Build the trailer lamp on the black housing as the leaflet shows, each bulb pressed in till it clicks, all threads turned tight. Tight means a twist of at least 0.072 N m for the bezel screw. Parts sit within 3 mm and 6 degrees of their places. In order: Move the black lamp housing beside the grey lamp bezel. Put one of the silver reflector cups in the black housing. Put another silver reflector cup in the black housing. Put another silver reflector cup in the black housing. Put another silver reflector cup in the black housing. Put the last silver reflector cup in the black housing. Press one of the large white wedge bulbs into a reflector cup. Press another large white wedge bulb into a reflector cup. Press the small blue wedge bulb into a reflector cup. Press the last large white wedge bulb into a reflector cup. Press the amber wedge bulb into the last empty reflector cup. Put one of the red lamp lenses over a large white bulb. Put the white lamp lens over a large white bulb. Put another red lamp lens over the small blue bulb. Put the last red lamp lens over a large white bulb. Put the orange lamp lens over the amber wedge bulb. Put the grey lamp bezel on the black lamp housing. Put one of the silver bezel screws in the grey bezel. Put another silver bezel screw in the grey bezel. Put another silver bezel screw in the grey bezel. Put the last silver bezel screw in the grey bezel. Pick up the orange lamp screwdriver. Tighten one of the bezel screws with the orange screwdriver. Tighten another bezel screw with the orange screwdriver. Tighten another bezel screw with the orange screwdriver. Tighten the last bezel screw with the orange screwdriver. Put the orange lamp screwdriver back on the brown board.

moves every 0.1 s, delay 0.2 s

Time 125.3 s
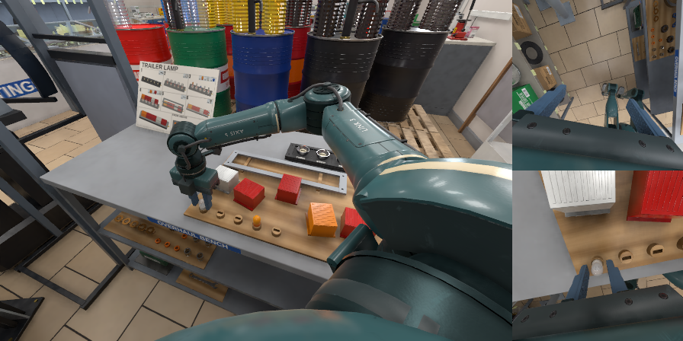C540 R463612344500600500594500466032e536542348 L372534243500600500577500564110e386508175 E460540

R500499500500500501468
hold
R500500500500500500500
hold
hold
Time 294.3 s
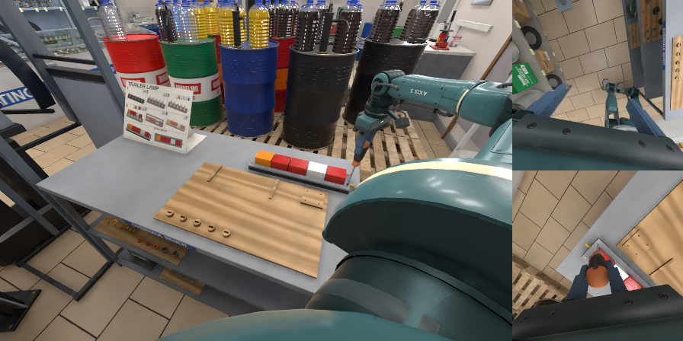C540 R589596391500600501417501444031e603532317 L372533244500600500577500564110e386507176 E460540

R500496500500496500500
R500495501499478500500
R500497500499459500500e501504499
R500499500500449500500
R500500500500447500500
R500500500500448499500
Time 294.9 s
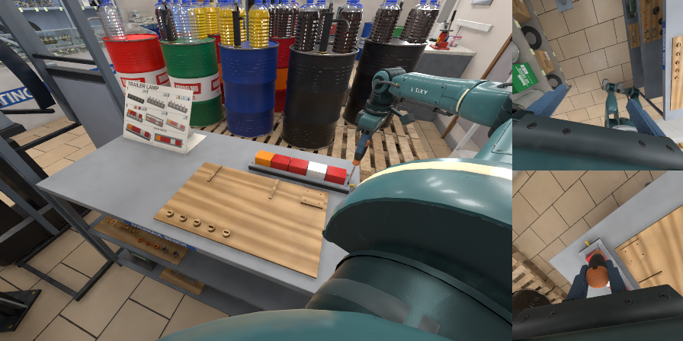C540 R588595390500600501456501410031e603533317 L372533243500600500577500564110e386508175 E460540

R500500500500448500500
R500500500499447500500
R501500500499447500500
R500500500500447500500
R500499500500447500500
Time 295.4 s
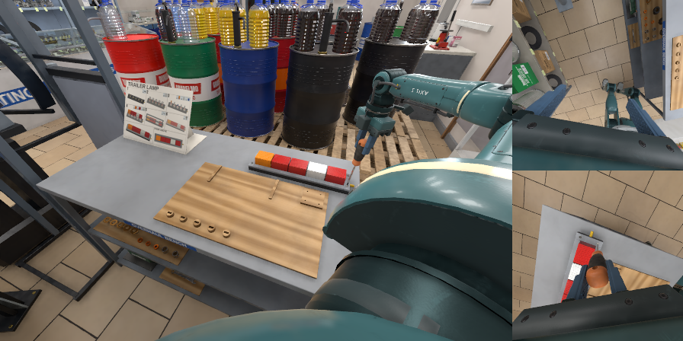C540 R588596390499600500541500409031e603533317 L372533243500600500577500564110e386508175 E460540

R500499500500447500500
R500500500500447500500
R500500500500447500500
R500500500499447500500e500506501
R500500500499448500500
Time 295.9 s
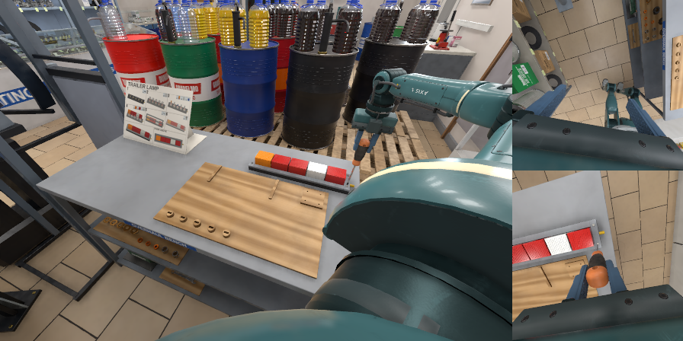C540 R589596390499600500600501493031e603532317 L372533243500600500577500564110e386508175 E460540

R499500500500448500500
R500499500500447500500
R500499500500447500500
R500500500499447500500
R500500500499447500500
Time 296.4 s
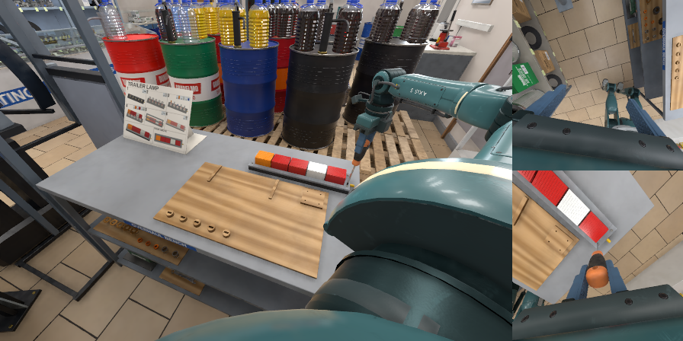C540 R588595390500600500562501579031e603534317 L372533243500600500577500564110e386507175 E460540

R500500500500447500500
R500500500500447500500
R500499500500447500500
R500500500499451500500
R500504500499469500500
